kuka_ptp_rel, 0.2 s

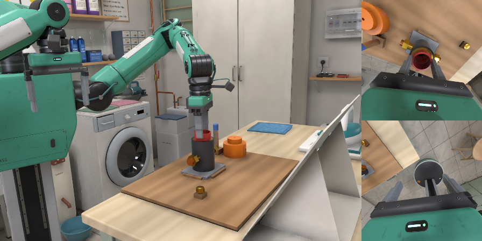R joints 101 6 -63 100 -73 115 -79, 419 61 292, 0 0 -100, 0 -100 0, 110. L joints -1 122 -5 118 116 -70 59, 432 475 145, 1 1 -100, 59 -81 0, 51. Torso joints 575. Camera 1206 -100 413, -82 52 -23, 55 84 -5

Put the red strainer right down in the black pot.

L: PTP_REL {A1 -0.75, A2 -0.12, A3 0.16, A4 -0.16, A5 -0.03, A6 -0.01, A7 -0.06}
L: GRIP(40.0)
